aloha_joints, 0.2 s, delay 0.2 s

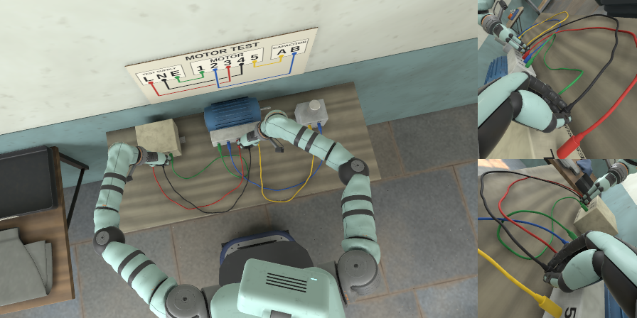R joints 70 33 -67 68 120 -66 -32, 536 -34 66, -2 -1 -100, 5 100 -1, 7, tips 13 30 104, 17 49 105, 4 50 104. L joints 62 57 -64 62 146 -84 -64, 535 290 67, 0 0 -100, 5 100 0, 6, tips 14 -30 104, 17 -49 105, 4 -49 105. Torso joints 279. Base. Camera 196 33 1485, 21 -1 -98, -20 -98 -3
[1.082, 1.002, -1.115, 1.083, 2.542, -1.467, -1.112, 0.08, 0.014, -0.030, 0.104, 0.017, -0.049, 0.105, 0.004, -0.049, 0.105, 1.220, 0.582, -1.162, 1.192, 2.092, -1.156, -0.562, 0.08, 0.013, 0.030, 0.104, 0.017, 0.049, 0.105, 0.004, 0.050, 0.104, 0.279, 0.000, 0.000, 0.000]

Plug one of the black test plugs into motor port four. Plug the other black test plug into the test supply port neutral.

[1.105, 0.952, -1.113, 0.986, 2.554, -1.508, -1.130, 0.00, 0.015, -0.046, 0.098, 0.017, -0.039, 0.102, 0.004, -0.043, 0.103, 1.229, 0.551, -1.148, 1.113, 2.118, -1.184, -0.605, 0.00, 0.014, 0.044, 0.099, 0.017, 0.038, 0.100, 0.004, 0.047, 0.103, 0.279, 0.000, 0.000, 0.000]
